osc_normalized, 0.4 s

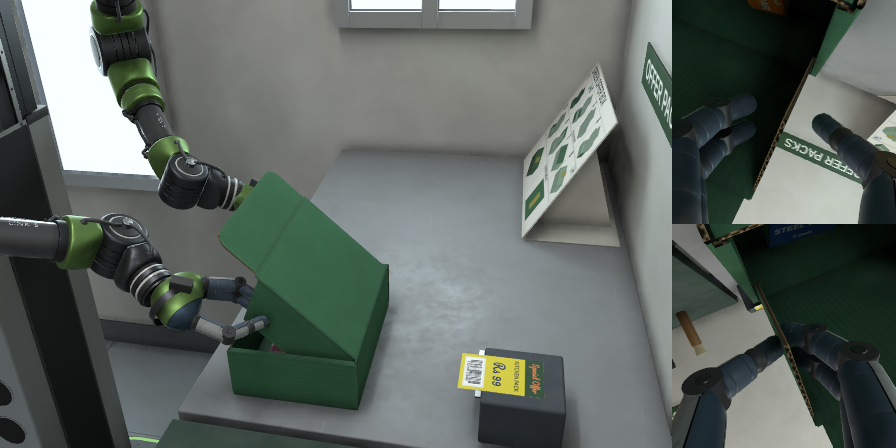R 398 -124 144, 92 24 -30, -15 94 30, 0, tips 0 -8 144, 12 4 145, -12 9 146. L 397 133 147, 93 -23 -29, 14 94 -30, 45, tips 0 32 145, 12 -30 146, -12 -30 147. Base. Camera 727 -882 724, -23 85 -47, 97 24 -5

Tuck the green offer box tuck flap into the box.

[0.000, 0.000, 0.000, 0.000, 0.000, 0.000, 1.00, 0.000, 0.000, 0.000, 0.000, 0.000, 0.000, 0.000, 0.000, 0.000, -0.308, 0.139, 0.166, -0.144, 0.001, 0.071, 0.29, 0.000, 0.000, 0.000, 0.000, 0.000, 0.000, 0.000, 0.000, 0.000, 0.000, 0.000, 0.000]
